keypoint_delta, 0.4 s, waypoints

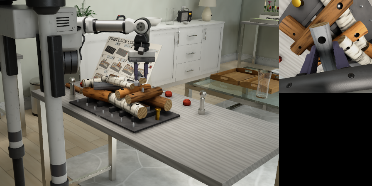R 14 390 1462, -1 100 0, -98 -1 -20, 30. Base. Camera 565, 1 30 95, 100 -2 0

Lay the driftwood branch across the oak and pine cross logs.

R505508493470500493529500506
